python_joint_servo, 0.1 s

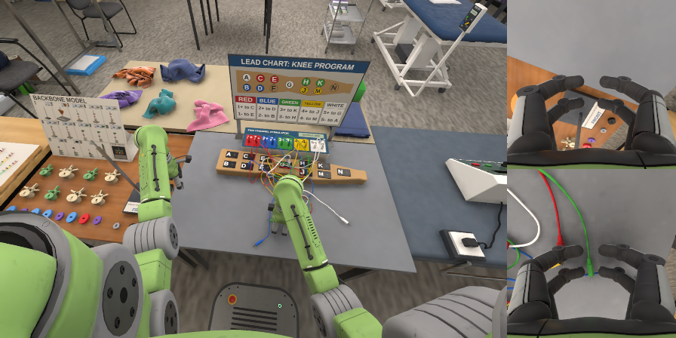R joints -23 -14 32 87 49 -133 -103, 401 -63 771, -1 -1 -100, -100 9 0, 19, tips 18 -18 131, 18 17 131, -18 18 131, -18 -18 131. L joints 22 -9 69 41 45 -126 46, 492 363 844, 0 0 -100, -92 -39 0, 20, tips 19 18 131, 18 -18 130, -18 -18 131, -18 17 131. Torso joints 706. Base. Camera 105 9 1542, 57 6 -82, 11 -99 0
right.servo_j([-0.402, -0.252, 0.562, 1.520, 0.852, -2.323, -1.794])
right.gripper.move(0.019)
right.move_thumb(0.018, -0.018, 0.131)
right.move_index(0.018, 0.017, 0.131)
right.move_middle(-0.018, 0.018, 0.131)
right.move_ring(-0.018, -0.018, 0.131)
left.servo_j([0.382, -0.163, 1.208, 0.722, 0.782, -2.205, 0.798])
left.gripper.move(0.020)
left.move_thumb(0.019, 0.018, 0.131)
left.move_index(0.018, -0.018, 0.130)
left.move_middle(-0.018, -0.018, 0.131)
left.move_ring(-0.018, 0.017, 0.131)
torso.move(0.706)
base.move(0.000, 0.000, 0.000)

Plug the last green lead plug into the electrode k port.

right.servo_j([-0.403, -0.245, 0.529, 1.518, 0.814, -2.265, -1.832])
right.move_middle(-0.018, 0.018, 0.130)
left.gripper.move(0.019)
